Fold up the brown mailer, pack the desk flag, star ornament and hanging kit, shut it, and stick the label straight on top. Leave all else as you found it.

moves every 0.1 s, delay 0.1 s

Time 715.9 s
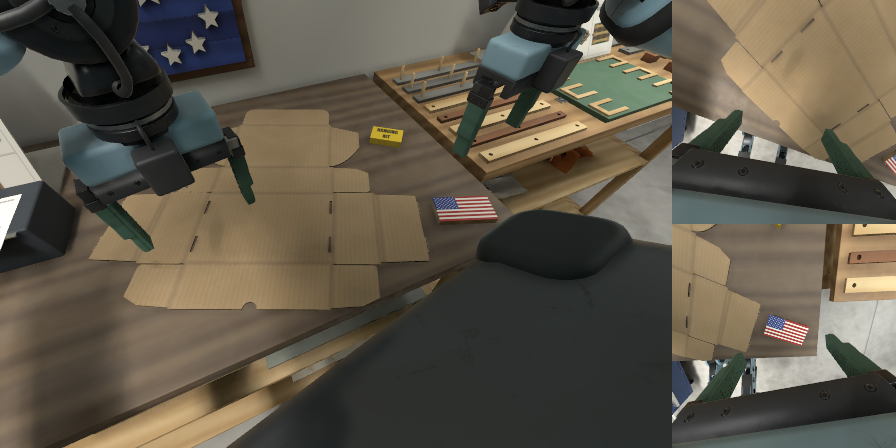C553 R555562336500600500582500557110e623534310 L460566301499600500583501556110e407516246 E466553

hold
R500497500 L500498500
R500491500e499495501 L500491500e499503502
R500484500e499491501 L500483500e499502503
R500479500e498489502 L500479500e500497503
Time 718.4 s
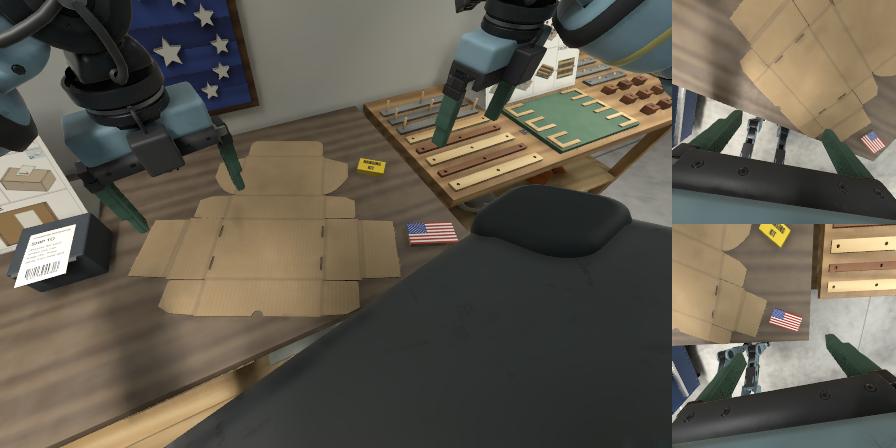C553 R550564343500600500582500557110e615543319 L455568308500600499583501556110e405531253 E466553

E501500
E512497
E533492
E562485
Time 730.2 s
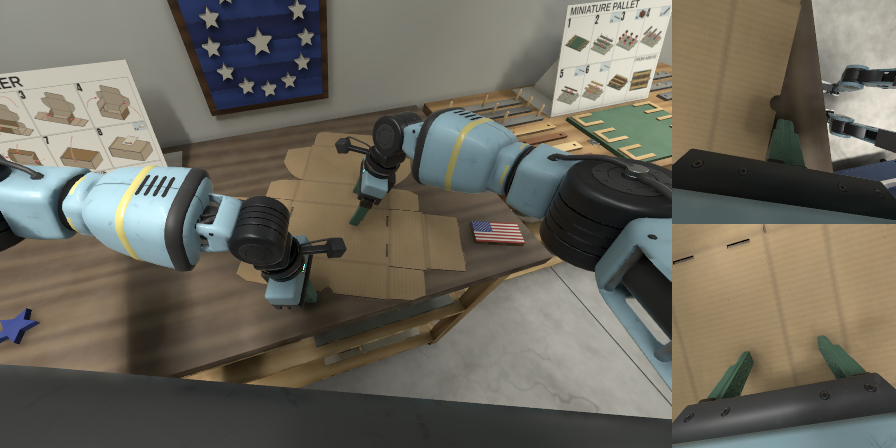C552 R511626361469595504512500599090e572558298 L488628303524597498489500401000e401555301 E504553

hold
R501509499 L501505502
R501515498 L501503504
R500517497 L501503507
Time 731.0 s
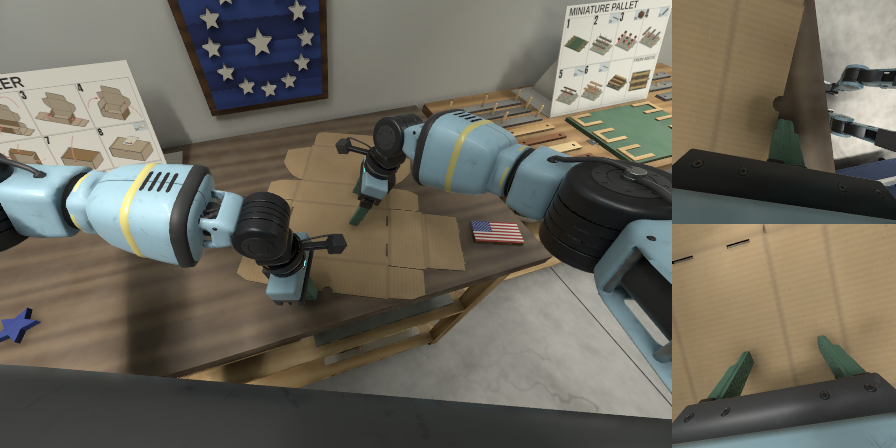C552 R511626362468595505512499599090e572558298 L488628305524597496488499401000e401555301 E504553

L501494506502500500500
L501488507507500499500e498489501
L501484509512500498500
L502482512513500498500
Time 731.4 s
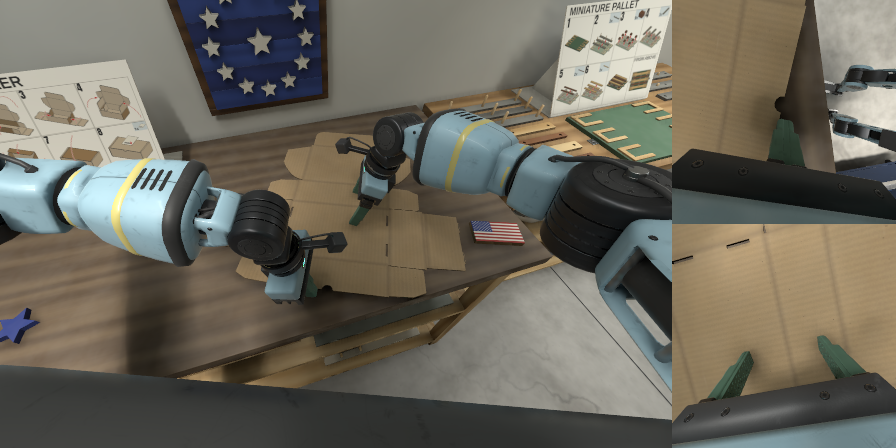C552 R511626361468595505512499599090e572558298 L489625306524597502488505401000e401553301 E504553

L502480515513500498500
L503480520512500498500
L503482524511500499500
L503487530510499499500
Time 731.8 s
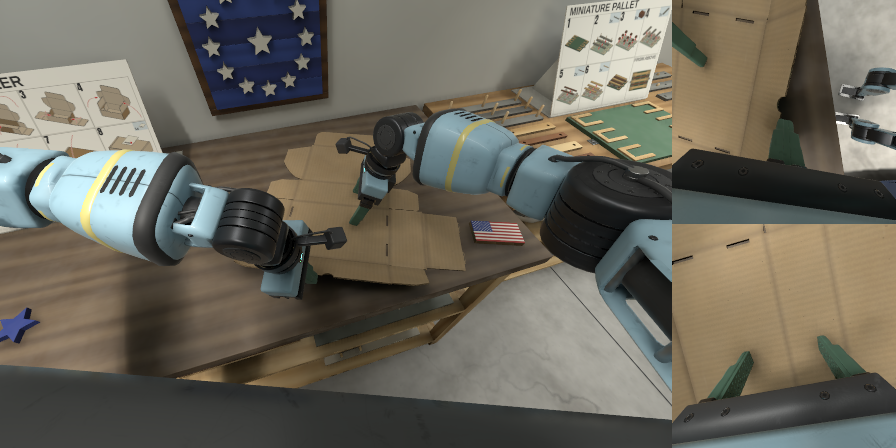C552 R511626362468595505512499599090e572558298 L489617310526595518488521403000e400549301 E504553

L504493535509499499500
L503500536507500499500
L503503534505500499500e505499502
L503508533502499500500e506501503
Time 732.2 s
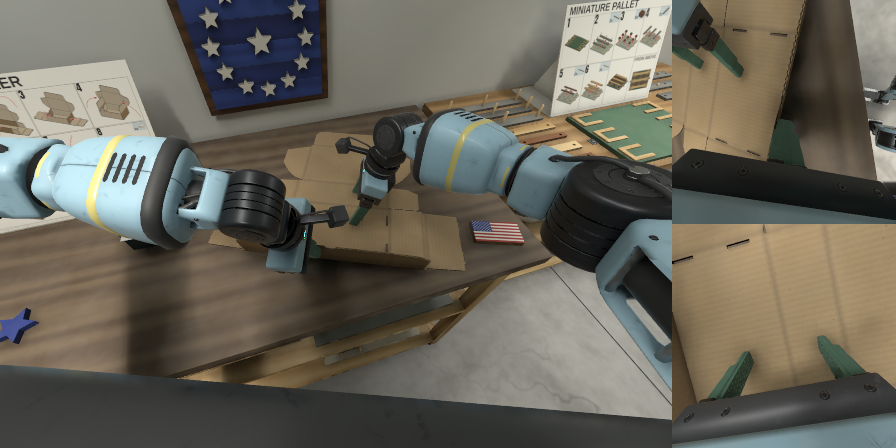C552 R511626361468595505512499599090e572558298 L491614322528592528488532406000e400547301 E504553

L503513532498499500500e510503504
L502518527493500501500
L501520522490500501500
L500521515489500501500
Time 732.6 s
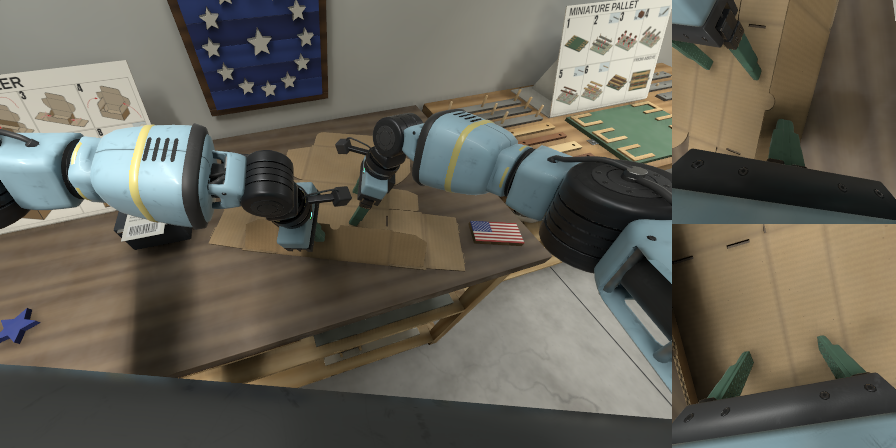C552 R511626362468595505512499599090e572558298 L492620333528593522488526404000e404548303 E504553

L500522511491499502500
L499523510494499502500
R500517497 L499524509496499501500
L499524508
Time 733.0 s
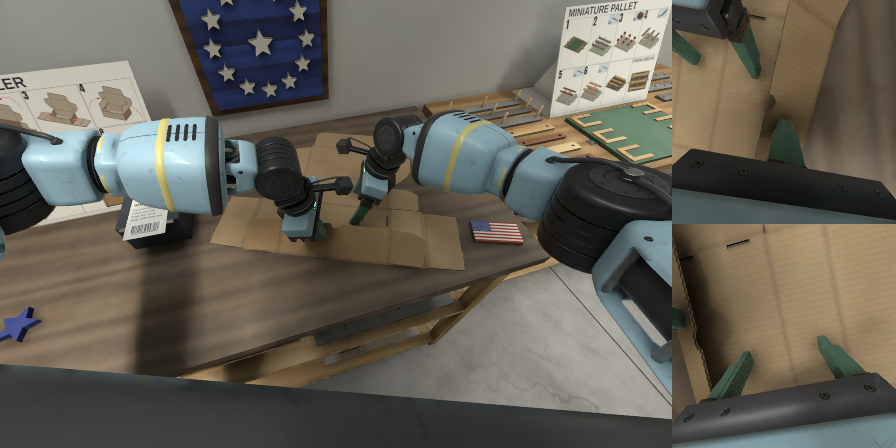C552 R511626362468595505512499599089e571559299 L493622336526596512488515402000e408550305 E504553

L499524508
L499524507
hold
L499521506499500501500
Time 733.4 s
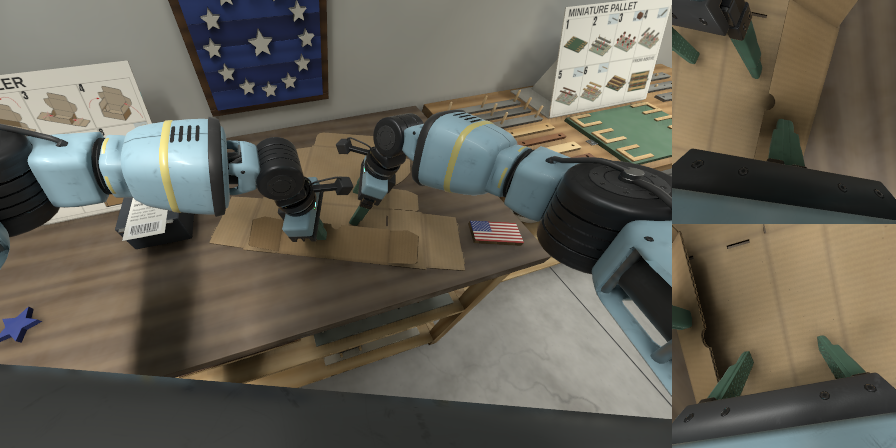C552 R511626362468595505512499599089e571559299 L493624337526596512489515402000e409551305 E504553

hold
hold
hold
L498504500501500500500
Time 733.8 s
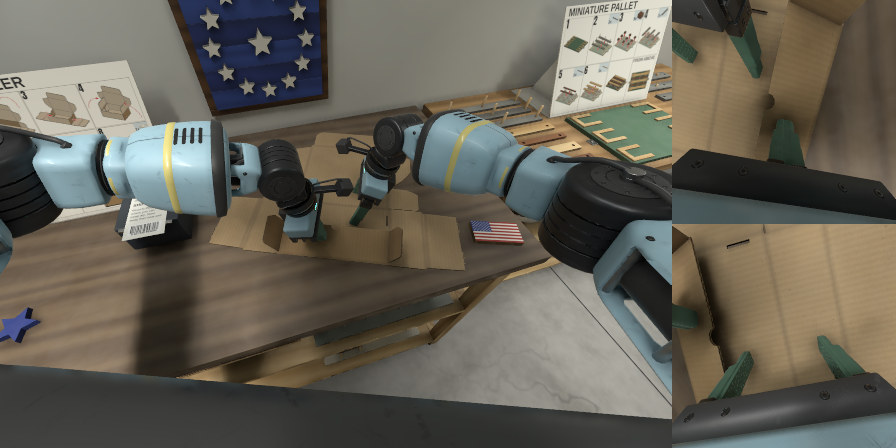C552 R511626362468595505512499599089e572559298 L493624337526596511488515402000e409552305 E504553

L498494496503500500500
L497484486
L494478476e486484496
L484484469495500500500e479487492
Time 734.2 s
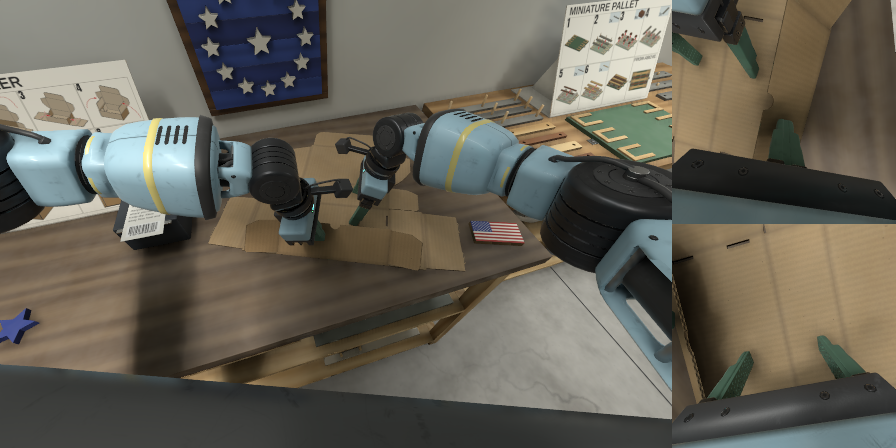C552 R511626361468595505512499599089e572558298 L492619332526595514488518402000e407549304 E504553

L473494467492500500516e469494486
L459504470499501497500e455500475
L449511474508501494500
L445515479514501492500
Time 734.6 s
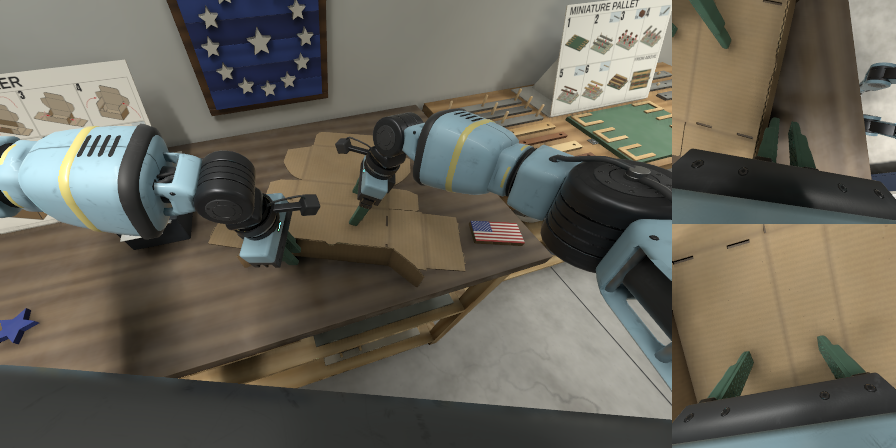C552 R510626361468595505512499599089e572558298 L477617318529595513488517402016e392546297 E504553

L448516483515502492500
L467511489510501495500
hold
hold
